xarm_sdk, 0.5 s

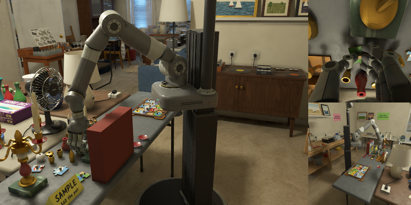R 564 22 34, 0 0 -100, 58 81 0, 8, tips 0 -16 175, 30 13 177, 0 15 178, -30 12 177. Base. Camera 480 1321 722, -22 -92 -34, -97 24 -2
arm.set_servo_cartesian([564.2, 22.3, 33.5, -179.9, 0.1, 144.5])
arm.set_gripper_position(46)
arm.move_thumb(0.0, -16.3, 175.1)
arm.move_index(30.3, 12.7, 177.0)
arm.move_middle(0.0, 15.3, 178.1)
arm.move_ring(-30.3, 12.4, 177.3)
base.move(0.0, 0.0, 0.0)

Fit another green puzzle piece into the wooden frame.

arm.set_servo_cartesian([561.9, 19.4, 86.5, -180.0, 0.2, 144.0])
arm.set_gripper_position(0)
arm.move_thumb(0.0, -14.3, 173.9)
arm.move_index(30.3, 12.3, 177.0)
arm.move_middle(0.0, 12.2, 177.3)
arm.move_ring(-30.3, 11.9, 177.1)
base.move(0.3, 0.0, 0.0)
